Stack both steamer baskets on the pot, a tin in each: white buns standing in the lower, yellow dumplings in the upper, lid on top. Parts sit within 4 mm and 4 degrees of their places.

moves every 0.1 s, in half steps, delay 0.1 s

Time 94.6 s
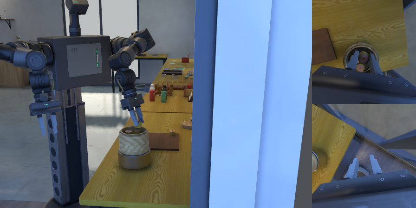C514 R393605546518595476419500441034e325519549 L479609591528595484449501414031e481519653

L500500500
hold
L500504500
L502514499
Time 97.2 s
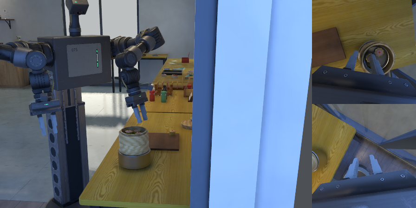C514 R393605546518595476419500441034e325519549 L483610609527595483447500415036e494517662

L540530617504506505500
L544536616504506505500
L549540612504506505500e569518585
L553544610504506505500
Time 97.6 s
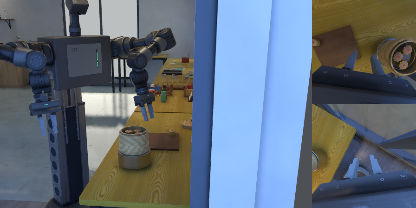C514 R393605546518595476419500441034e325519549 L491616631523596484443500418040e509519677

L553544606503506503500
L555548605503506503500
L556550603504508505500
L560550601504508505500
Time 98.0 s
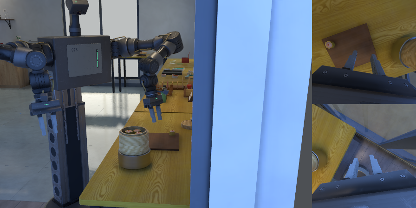C514 R393605546518595476419500441034e325519549 L501625651520597485440500420040e521524695

L559552599504506505500e537536614
L560552597503506503500e529536615
L559552593503506503500e522542620
L556548586503506503500e515552623
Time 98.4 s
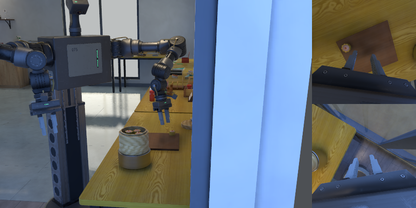C514 R393605546518595476419500441034e325518549 L512635670517598486436500423040e529531718

L543538569e507540596
L531528548501504502500e498524563
L516516524
hold
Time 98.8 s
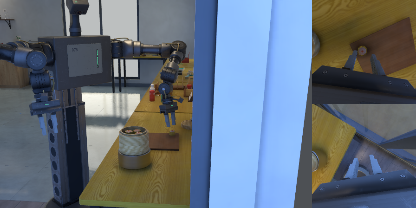C514 R393604547518595476419500441034e325519549 L520642682515598487434500425040e531539737

hold
hold
hold
L505522496
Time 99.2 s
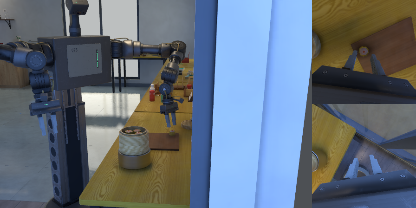C514 R393605546518595476419500441034e325519549 L520642683515598487434500425040e530539738

L508544493501500502497
L510556492
L508548493500500500496
L505530496
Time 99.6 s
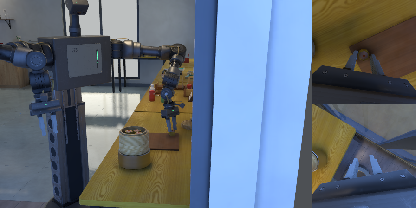C514 R393605546518595476419500441034e325519549 L522650681514598488434500425036e530544737

L502512499499500498497
hold
L500498500500500500500
hold
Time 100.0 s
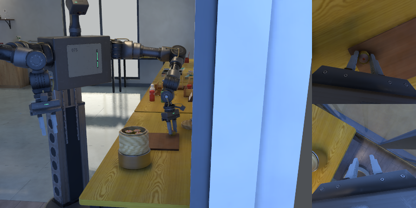C514 R393604546518595476419500441034e325519549 L522652681515598487434500425033e530546736

hold
hold
L496492501500500500507
L494484502
hold
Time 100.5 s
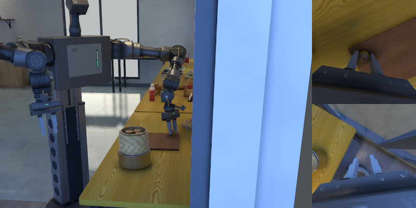C514 R393605546518595476419500441034e325519549 L522652681514598488434500425033e530546736

hold
L500500500
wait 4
L502504499500502500500
L502508499499502498497
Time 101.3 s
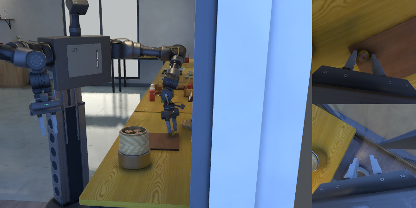C514 R393605546518595476419500441034e325519549 L521650681514598488434500425040e530545736

L502510499
L502510499500500500497
hold
L499502498500500500497
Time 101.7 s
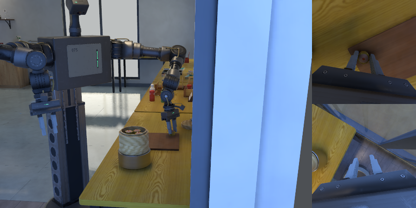C514 R393605546518595476419500441034e325519549 L522652681515598487433500426034e530546736

hold
L500500500
hold
hold
hold
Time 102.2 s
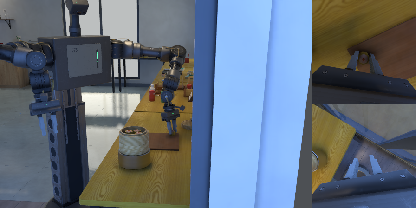C514 R393605546518595476419500441034e325519549 L522652681515598487433500426031e530546735

L500480500
L499458498
L494430489500504500500e504450499
L485412478500510500500e505440490
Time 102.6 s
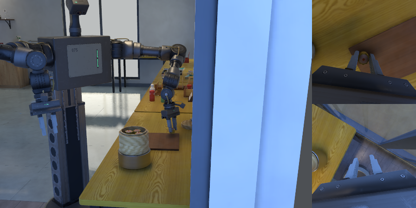C514 R393605546518595476419500441034e325519549 L522647681515598487433500426031e530544736

L475404458500518500500e501434470
L467406442500524500500
L460414428500530500500
L454422419500532500500
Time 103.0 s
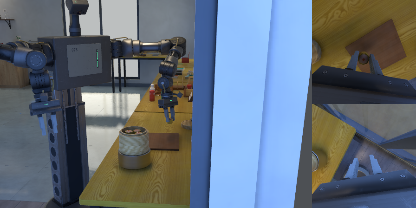C514 R393604547518595476419500441034e325519549 L517630672513598485424500434031e531533732

L450434414500536500500
L448444408500538500500
L445454405500540500500e477462410
L442462402500542500500e471466406
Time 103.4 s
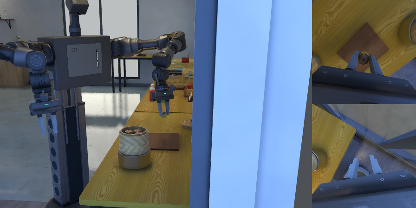C514 R393605546518595476419500441034e325519549 L508617656509598482411500454031e528524718

L444470404500540500500
L442474402500542500500
L444478404500540500500
L442482402500542500500
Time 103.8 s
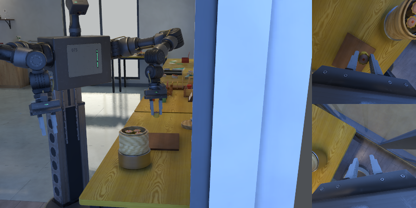C514 R393605546518595476419500441034e325519549 L497612637504598481402501480031e523519700

L442486404498540501500
L442490404498540501500e450492419
L444492404500540500500
L444494404500542500500
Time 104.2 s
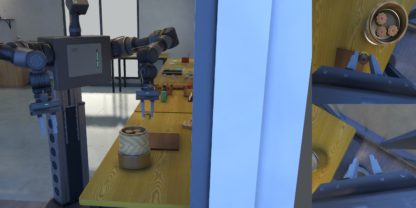C514 R393604546518595476419500441034e325519549 L486609618499598480400500507031e514518684

L442496404500542500500
L443498406498540501500
L446498409498538501500
L452500418498536501500
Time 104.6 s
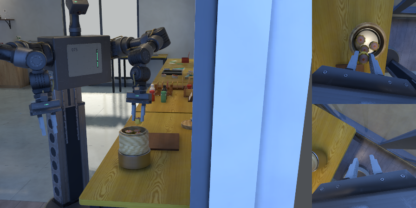C514 R393605546517595476419500441034e325518549 L475609600493598482406500534031e502518668

L461500436497528499500
L472500455497520499500
L487500477
hold
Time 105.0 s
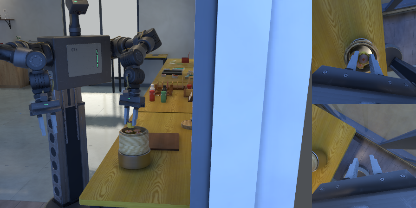C514 R392605546518595476419500441034e325518549 L468609588490598482413501550031e490519658

L500500500500500500500
L501498502
hold
L500504500
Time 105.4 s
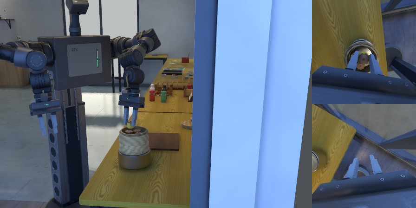C514 R393605546518595476419500441034e325518549 L468609588490598482414501550031e488520657

L498516501
L498530501502500499500
L499540503
L500546500
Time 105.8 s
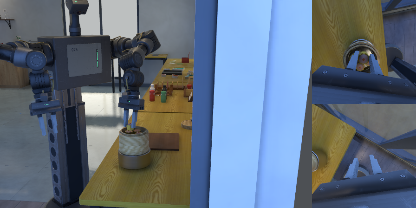C514 R393604546518595476419500441034e325518549 L468612588491598483414500550031e488521657

L500546500
L500540500
L501532502
L501520502
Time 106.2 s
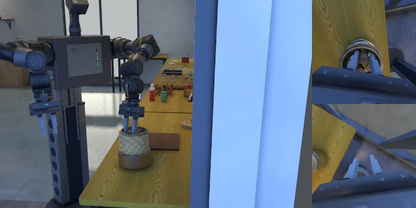C514 R393605546518595476419500441034e325518549 L468621588491598483414500550031e487527655

hold
L500502500500500500505
L498500501
hold
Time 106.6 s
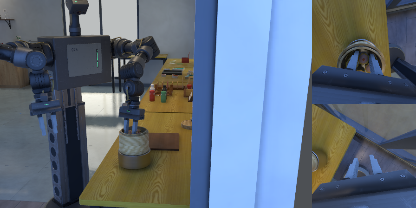C514 R393605546518595476419500441034e325518549 L468623588491598483414500550033e487529655

hold
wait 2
L500478500
L504456505
L517438528498492501500
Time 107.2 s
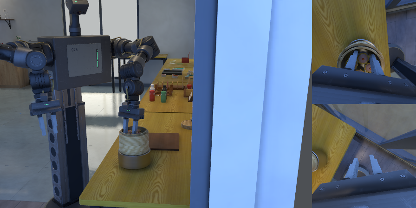C514 R393605546518595476419500441034e325518549 L468620588491598483414500550036e487529655

L535440557498482501500
L551458583498474501500
L561480599499470503510e588476586
L565500608499468503500e589492594
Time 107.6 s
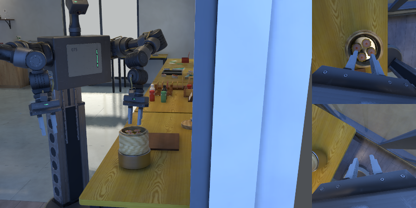C514 R392605546518595476419500441034e325518549 L474611599493598481408501540036e497520664

L565508608497466503500e582498597
L565512608498466501500
L565514608498466501500
L565516608498468501500
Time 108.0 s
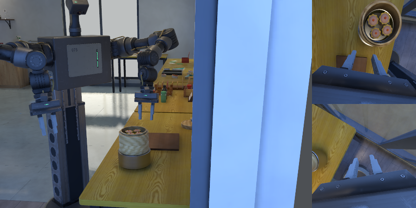C514 R393605546518595476419500441034e325519549 L487612620496597478402500518046e513519683

L565520608498466501500
L565522608498466501500
L565522608498466501500e539514609
L565522608498468501500e532510612
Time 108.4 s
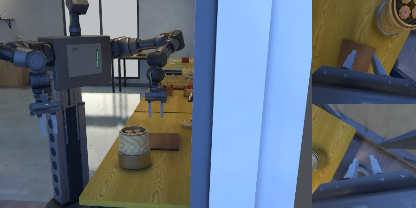C514 R393605546518595476419500441034e325519549 L499616640501597476400500496046e524522703

L564522606497468499500e526514614
L564524606497468499500e520522614
L565524608497466499500e513522619
L565526608498466501500
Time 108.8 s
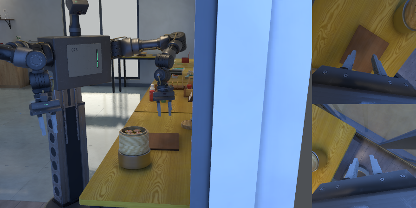C514 R393604546518595476419500441034e325519549 L511620661507596475403500475046e529525725

L564526606497468499500
L565526608497468499500
L564526606499468498500
L564528606499466498500
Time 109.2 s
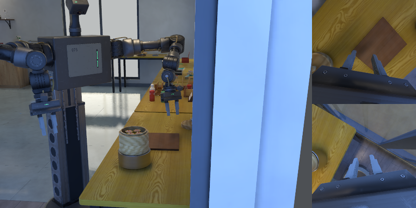C514 R393605546518595476419500441034e325519549 L523625681512596475411499454046e529530749

L564528606499466498500e471520603
L565528608497466499500
L564528606497468497500
L564528606497468497500
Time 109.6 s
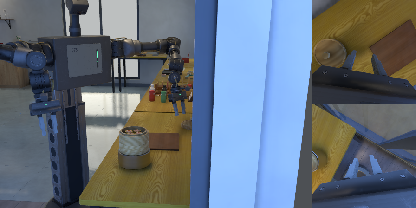C514 R393605546518595476419500441034e325519549 L535630702518596477424499436046e524534770

L565528608499468496500
L561526603499468498500
L556526596499470498500
L546520575499476498500
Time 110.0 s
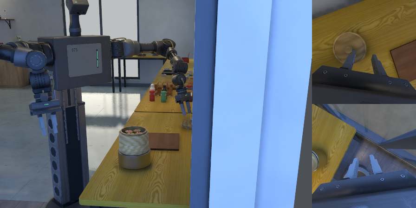C514 R393604547518595476419500441034e325519549 L547636722524595481439500421046e516538786

L533514554499484498500
L517506528499492498500
hold
L500500500
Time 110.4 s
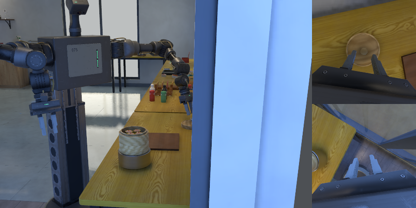C514 R393604547518595476419500441034e325519549 L553638732527595482447499415046e512540791

hold
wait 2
L501510497
L505522496
L508536493502498499500
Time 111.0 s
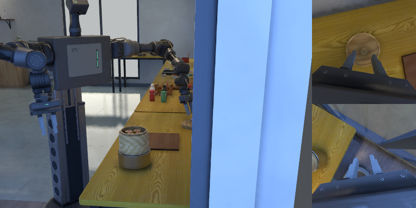C514 R393604547518595476419500441034e325519549 L553639731527595482447500415046e512540791

L511542494
L510538492
L507528495
L503514497
